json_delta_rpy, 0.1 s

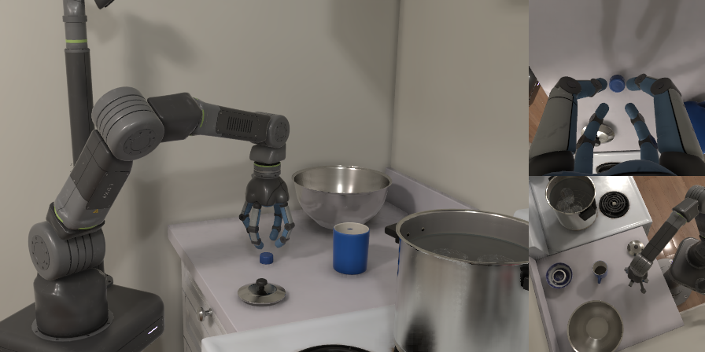R 316 315 57, 0 0 -100, 100 -9 0, 45, tips 0 -31 147, 30 0 146, 0 30 146, -30 0 146. Camera 902 -965 603, -40 87 -27, 91 42 0

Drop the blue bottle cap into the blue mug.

{"arm": {"position": {"x": 0.0, "y": -0.4, "z": -7.6}}}
